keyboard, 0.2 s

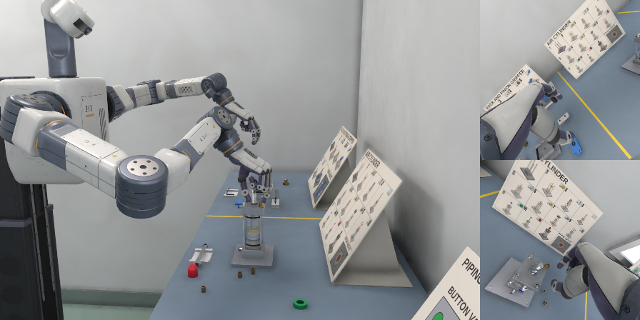R 39 328 1098, 0 100 0, 99 0 -13, 14, tips 15 26 124, 15 67 126, 7 43 74, -10 40 66, -21 39 59. L 5 244 1522, 0 100 0, -97 0 26, 72, tips 15 -4 124, 23 -90 126, 6 -90 125, -10 -40 66, -21 -39 59. Base. Camera 517, 0 20 98, 100 1 0

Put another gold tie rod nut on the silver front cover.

R> a14 f34 s22 e2 x1 L> x1
